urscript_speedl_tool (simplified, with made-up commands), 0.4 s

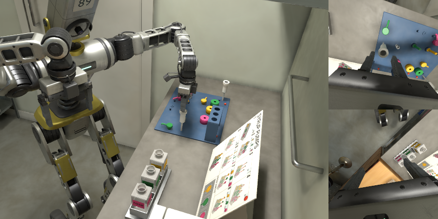R -237 516 650, 0 100 0, 75 0 67, 110. L 125 762 1048, 0 100 0, 27 0 96, 47. Base. Camera 920, 3 60 80, 100 -5 0

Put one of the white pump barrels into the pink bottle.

right: speedl(in_tool([0.000, 0.000, 0.000, 0.00, 0.00, 0.00]), a=5)
right: rq_move(0)
left: speedl(in_tool([0.001, 0.001, 0.065, 0.00, 0.00, 0.00]), a=5)
left: rq_move(146)
set_base([0.000, 0.000, 0.000])
